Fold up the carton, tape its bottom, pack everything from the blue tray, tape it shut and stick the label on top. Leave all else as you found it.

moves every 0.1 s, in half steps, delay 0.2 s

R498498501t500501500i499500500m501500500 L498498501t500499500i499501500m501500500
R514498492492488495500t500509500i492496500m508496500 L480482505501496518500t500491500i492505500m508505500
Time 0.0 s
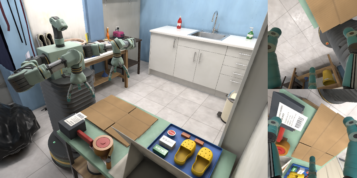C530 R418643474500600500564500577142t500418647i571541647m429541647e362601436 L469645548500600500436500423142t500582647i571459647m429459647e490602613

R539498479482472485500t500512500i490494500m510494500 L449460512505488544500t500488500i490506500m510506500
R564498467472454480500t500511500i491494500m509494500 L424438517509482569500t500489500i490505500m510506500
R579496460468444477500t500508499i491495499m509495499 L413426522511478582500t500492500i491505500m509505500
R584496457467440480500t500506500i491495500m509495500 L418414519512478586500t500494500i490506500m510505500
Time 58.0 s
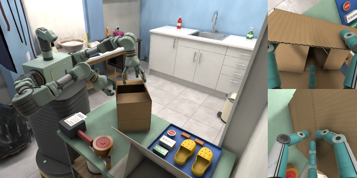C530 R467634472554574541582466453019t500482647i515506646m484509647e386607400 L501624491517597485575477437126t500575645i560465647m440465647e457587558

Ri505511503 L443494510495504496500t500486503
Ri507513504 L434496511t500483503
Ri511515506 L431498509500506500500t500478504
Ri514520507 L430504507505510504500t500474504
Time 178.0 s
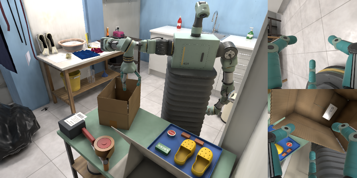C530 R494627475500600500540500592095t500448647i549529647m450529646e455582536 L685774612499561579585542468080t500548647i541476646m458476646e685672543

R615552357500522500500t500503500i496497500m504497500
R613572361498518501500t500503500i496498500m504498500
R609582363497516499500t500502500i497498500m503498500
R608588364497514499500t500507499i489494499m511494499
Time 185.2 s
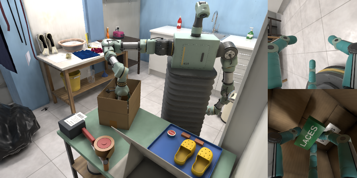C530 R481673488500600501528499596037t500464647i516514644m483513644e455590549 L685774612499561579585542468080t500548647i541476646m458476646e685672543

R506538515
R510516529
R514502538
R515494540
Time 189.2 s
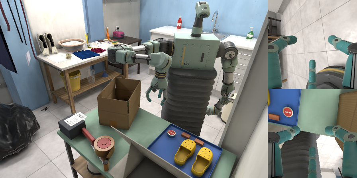C530 R536641454498600502440497580065t500459647i535520646m465521646e473583488 L685774612499561579585542468080t500548647i541476646m458476646e685672543

R595572432495468496500
R553540464
hold
hold
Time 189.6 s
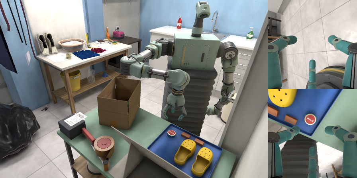C530 R556656440499600501423499564065t500459647i535520646m465521646e492592470 L685775612499561579585543468080t500548647i541476646m458476646e685672543

hold
R498498501500500500500
hold
hold
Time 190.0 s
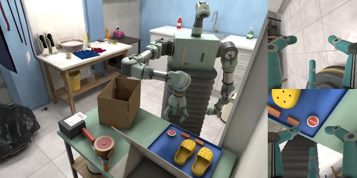C530 R557657439500600500422500563065t500459647i535520646m465521646e494593469 L685775612499561579585542468080t500548647i541476646m458476646e685672543

R498560501
R497618499
R497652502
R498634501
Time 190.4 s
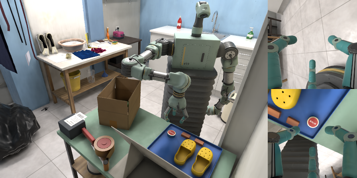C530 R557661439500600500422500563065t500459647i535520646m465521646e494594469 L685775612499561579585543468080t500548647i541476646m458476646e685672543

R499600503
R500572504
R499540503t500504499i495497499m505497499
R499518503t500503500i497499500m503498500
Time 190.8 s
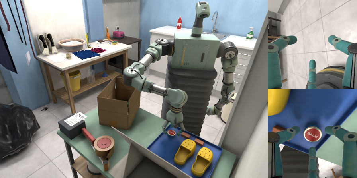C530 R557683439500600501422499563065t500459647i535520646m465521646e496608470 L685774612499561579585542468080t500548647i541476646m458476646e685672543

Rt500505500i496498500m504498500
Rt500504501i497498501m503498501
Rt500504500i497498500m504498500
Rt500505500i496498500m504498500
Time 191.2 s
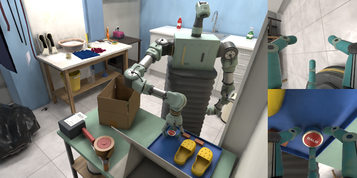C530 R557687439500600500422500563057t500464646i532519646m468519646e497612471 L685775612499561579585542468080t500548647i541476646m458476646e685672543

Rt500505500i496498500m504498500
Rt500505500i496498500m504498500
Rt500505500i496498500m504498500
Rt500503499i497498499m503498499
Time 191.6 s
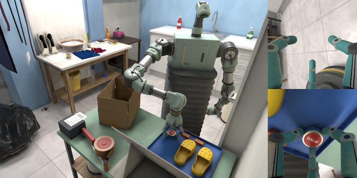C530 R557687439500600500422500563047t500469647i528516646m472516647e497612471 L685775612499561579585542468080t500548647i541476646m458476646e685672543

Rt500507497i491494496m509494496
Rt500512495i485491493m516490493
Rt500513495i484490493m517490493
R501496502i484491494m516491494
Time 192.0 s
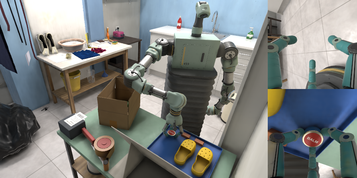C530 R557687439500600500422500563044t500470646i526515646m473516646e497612471 L685775612499561579585542468080t500548647i541476646m458476646e685672543

R501486502
R499466503
R489416509500504500500
R474368518500510500500
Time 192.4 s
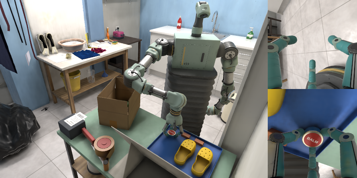C530 R557686439500600500422500563043t500471646i526515646m474515646e497612471 L685775612499561579585542468080t500548647i541476646m458476646e685672543

R450338534502518499500
R428336552504526500500
R412342567505532501500
R405346571505536501500
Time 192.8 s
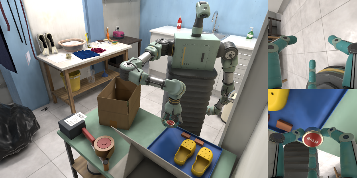C530 R552666442500600500426500568043t500471646i526515646m474515646e491601472 L685775612499561579585543468080t500548647i541476646m458476646e685672543

R401346573507536500500
R401350575507536500500
R392362580507536500500
R383380588507536500500
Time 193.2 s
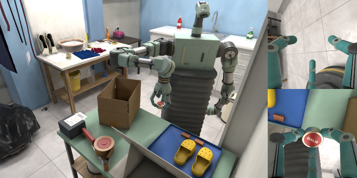C530 R536641453500600503441498581043t500471646i526515646m474515646e477586484 L685774612499561579585542468080t500548647i541476646m458476646e685672543

R368414599507532500500
R356448606505530501500
R349478613505526501500
R345494615504526500500
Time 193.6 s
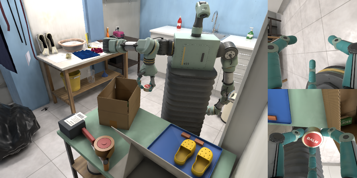C530 R516622468501600506458495591043t500471646i526515646m474515646e464575505 L685775612499561579585542468080t500548647i541476646m458476646e685672543

R343500616504524500500
R353502608504522500500
R396502580504516502500
R447502543
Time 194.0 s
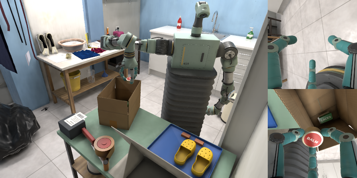C530 R490621486503600507472494596043t500471646i526515646m474515646e456580536 L685774612499561579585542468080t500548647i541476646m458476646e685672543

hold
R498498501
hold
hold
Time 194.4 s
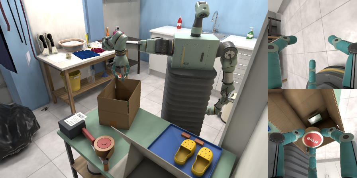C530 R480621494503600508477493597043t500471646i526515646m474515646e455585550 L685774612499561579585542468080t500548647i541476646m458476646e685672543

hold
R506534515
R510572524
R513606537
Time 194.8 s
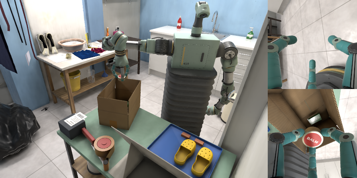C530 R480622494502600508477492597043t500471646i526515646m474515646e455585550 L685774612499561579585542468080t500548647i541476646m458476646e685672543

R514614538
R515616540
R515614537e511530549
R513616534
